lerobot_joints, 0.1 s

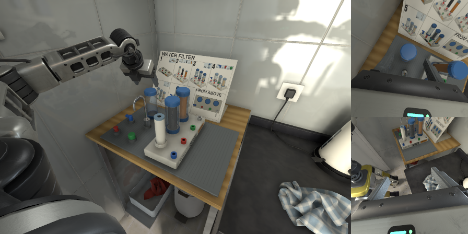R joints 60 60 -24 108 -56 90 -40, 387 -192 1177, 5 80 -59, 100 0 7, 110. L joints 82 85 -70 96 -111 73 37, 483 539 1062, 52 25 -82, 44 -90 0, 78. Torso joints 421. Base. Head 41 35. Camera 107 57 1311, 62 53 -58, 65 -76 0
{"right_j1.pos": 59.9, "right_j2.pos": 60.3, "right_j3.pos": -24.2, "right_j4.pos": 108.1, "right_j5.pos": -56.3, "right_j6.pos": 89.5, "right_j7.pos": -39.9, "right_grip.pos": 100, "left_j1.pos": 81.6, "left_j2.pos": 85.1, "left_j3.pos": -70.1, "left_j4.pos": 95.5, "left_j5.pos": -110.5, "left_j6.pos": 73.3, "left_j7.pos": 37.2, "left_grip.pos": 71, "t1.pos": 421.2, "forward.pos": 0.0, "left.pos": 0.0, "turn_left.pos": 0.0, "pan.pos": 40.5, "tilt.pos": 35.3}

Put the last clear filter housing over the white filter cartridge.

{"right_j1.pos": 59.9, "right_j2.pos": 60.4, "right_j3.pos": -24.2, "right_j4.pos": 108.1, "right_j5.pos": -56.3, "right_j6.pos": 89.5, "right_j7.pos": -39.9, "right_grip.pos": 100, "left_j1.pos": 80.0, "left_j2.pos": 85.1, "left_j3.pos": -71.0, "left_j4.pos": 94.6, "left_j5.pos": -111.7, "left_j6.pos": 70.1, "left_j7.pos": 38.0, "left_grip.pos": 71, "t1.pos": 421.3, "forward.pos": 0.0, "left.pos": 0.0, "turn_left.pos": 0.0, "pan.pos": 40.5, "tilt.pos": 35.3}
